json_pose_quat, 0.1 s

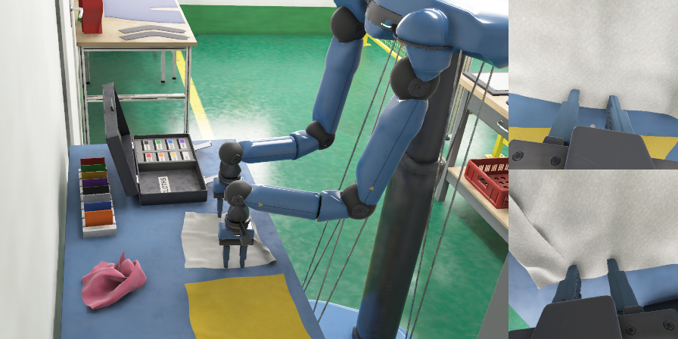R 431 -135 14, -1 -5 -100, 99 -11 0, 36. L 458 114 14, 1 5 -100, -99 11 0, 36. Base. Camera 792 1426 1102, -23 -83 -50, -97 23 8
{"right": {"position": [0.431, -0.135, 0.014], "rotation": [0.016, 0.745, 0.666, -0.021], "gripper": 0.036}, "left": {"position": [0.458, 0.114, 0.014], "rotation": [0.019, -0.668, 0.744, 0.015], "gripper": 0.036}, "base": [0.000, 0.000, 0.000]}

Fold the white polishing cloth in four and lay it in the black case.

{"right": {"position": [0.431, -0.135, 0.013], "rotation": [0.017, 0.745, 0.666, -0.022], "gripper": 0.033}, "left": {"position": [0.459, 0.114, 0.011], "rotation": [0.022, -0.668, 0.744, 0.018], "gripper": 0.033}}
